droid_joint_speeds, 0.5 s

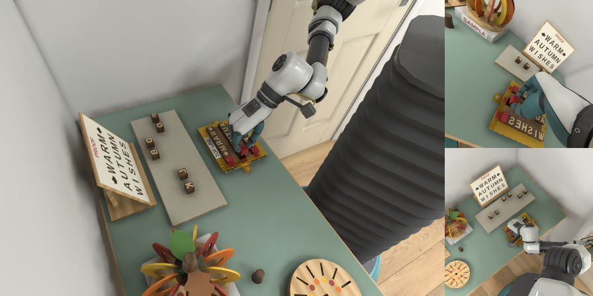R joints -38 31 120 -6 -55 58, 260 -374 58, 0 2 -100, 87 -50 -1, 7, tips 16 32 124, 15 61 125, 7 45 62, -10 43 56, -22 42 51. Torso joints 438. Base. Camera 686 -211 597, -56 -29 -78, -55 83 8

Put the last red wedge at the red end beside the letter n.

[0.02, -0.06, -0.06, -0.02, 0.05, -0.02, 1.00, 0.000, 0.000, 0.000, 0.000, 0.000, 0.000, 0.000, 0.000, 0.000, 0.000, 0.000, 0.000, 0.000, 0.000, 0.000, 0.000, 0.000, 0.000, 0.000]
